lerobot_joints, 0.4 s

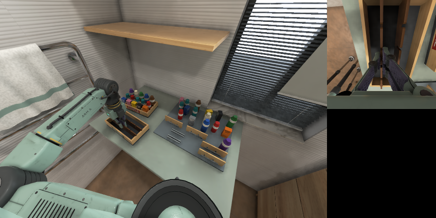R joints -102 93 82 108 -95 -97 104, 546 350 54, 0 0 -100, 93 -36 0, 4. Torso joints 551. Base. Camera 235 22 545, 70 19 -69, 26 -96 0
{"j1.pos": -101.5, "j2.pos": 92.8, "j3.pos": 81.7, "j4.pos": 108.1, "j5.pos": -95.2, "j6.pos": -97.3, "j7.pos": 103.9, "grip.pos": 3, "t1.pos": 551.2, "forward.pos": 0.0, "left.pos": 0.0, "turn_left.pos": 0.0}

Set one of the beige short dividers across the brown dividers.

{"j1.pos": -101.5, "j2.pos": 92.8, "j3.pos": 81.5, "j4.pos": 108.1, "j5.pos": -95.3, "j6.pos": -97.4, "j7.pos": 103.9, "grip.pos": 13, "t1.pos": 551.2, "forward.pos": -0.1, "left.pos": 0.2, "turn_left.pos": 0.0}
